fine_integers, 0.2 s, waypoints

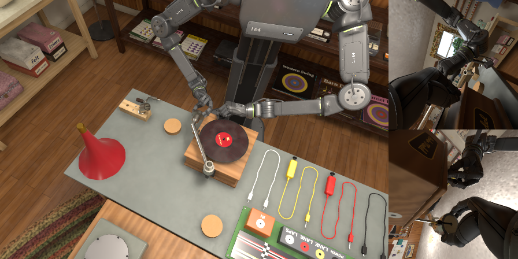R 358 -222 166, 96 -27 5, 21 86 47, 41, tips 13 12 104, 21 65 105, 6 66 105, -9 36 47, -18 35 43. L 322 -137 122, 29 -64 -71, 19 77 -61, 0, tips 12 -34 104, 20 -39 105, 5 -41 105, -8 -35 51, -18 -34 46. Base. Camera 934 -159 989, -52 -7 -85, -18 98 3
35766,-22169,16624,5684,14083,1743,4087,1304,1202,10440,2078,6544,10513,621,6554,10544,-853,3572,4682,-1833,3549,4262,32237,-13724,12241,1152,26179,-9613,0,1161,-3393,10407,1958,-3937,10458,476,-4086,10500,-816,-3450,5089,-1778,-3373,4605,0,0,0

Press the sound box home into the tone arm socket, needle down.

35924,-22285,16678,5579,14113,1752,2586,1755,5694,8530,1745,4076,9813,504,4266,9740,-884,3507,4750,-1782,3474,4335,32083,-13968,11087,1147,26182,-9595,0,1317,-3907,10305,1964,-3971,10424,453,-4003,10392,-823,-3462,5065,-1719,-3355,4610,-11,-6,0
